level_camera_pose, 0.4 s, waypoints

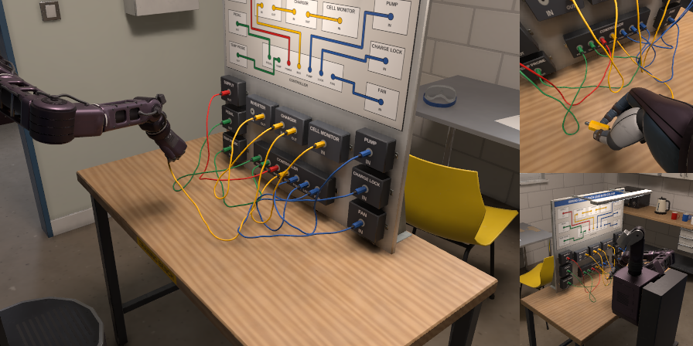R -251 592 1299, -30 74 61, 87 47 -15, 3, tips 14 28 104, 13 49 106, 6 38 53, -8 36 47, -18 35 43. Base. Camera 1568, 0 45 89, 100 0 0
R437648575470574561587547485003t500500500i500500500m500500500r500500500l500500500 B500500500

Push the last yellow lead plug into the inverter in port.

R450633585505568573574547451000t502511496i502489495
